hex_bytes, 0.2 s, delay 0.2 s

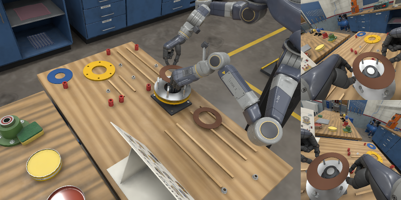R 130 714 998, 2 93 -38, -99 -4 -14, 7, tips 13 31 125, 15 62 126, 6 44 74, -10 40 66, -20 34 61. L 149 714 848, -7 93 37, 99 4 9, 6, tips 14 -32 124, 15 -62 125, 6 -44 74, -10 -40 66, -19 -34 60. Base. Camera 896, 3 70 72, 100 -4 0

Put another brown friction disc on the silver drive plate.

7E47ED85280A820806F098008008008008008008008008008008008008008008007E580B8477EF7F07F5F10800800800800800800800800800800800800800800800800800800
